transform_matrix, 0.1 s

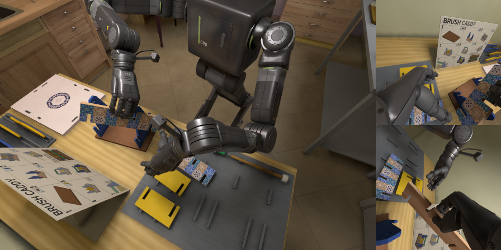R 509 -14 271, 48 -11 -87, 36 93 8, 2, tips 17 38 123, 21 57 126, 4 53 125, -12 49 122, -28 51 109. L 523 124 218, -20 -76 -62, -88 -14 46, 96, tips 15 11 123, 21 -105 124, 4 -105 126, -13 -106 122, -28 -101 104. Base. Camera 637 382 720, -42 -39 -82, -67 74 -1
right matrix: -0.801 0.356 0.481 0.509 0.347 0.931 -0.111 -0.014 -0.488 0.078 -0.869 0.271; gripper: 0.002; thumb: 0.017 0.038 0.123; index: 0.021 0.057 0.126; middle: 0.004 0.053 0.125; ring: -0.012 0.049 0.122; little: -0.028 0.051 0.109
left matrix: 0.439 -0.876 -0.197 0.523 -0.631 -0.145 -0.762 0.124 0.639 0.459 -0.617 0.218; gripper: 0.096; thumb: 0.015 0.011 0.123; index: 0.021 -0.105 0.124; middle: 0.004 -0.105 0.126; ring: -0.013 -0.106 0.122; little: -0.028 -0.101 0.104
base: 0.000 0.000 0.000

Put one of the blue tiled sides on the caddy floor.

right matrix: -0.793 0.466 0.392 0.522 0.459 0.881 -0.117 -0.034 -0.400 0.087 -0.912 0.267; gripper: 0.000; thumb: 0.019 0.075 0.102; index: 0.019 0.030 0.112; middle: 0.005 0.042 0.119; ring: -0.011 0.045 0.119
left matrix: 0.367 -0.912 -0.182 0.519 -0.731 -0.162 -0.663 0.124 0.576 0.376 -0.726 0.206; index: 0.021 -0.104 0.124; ring: -0.012 -0.106 0.122; little: -0.028 -0.104 0.102
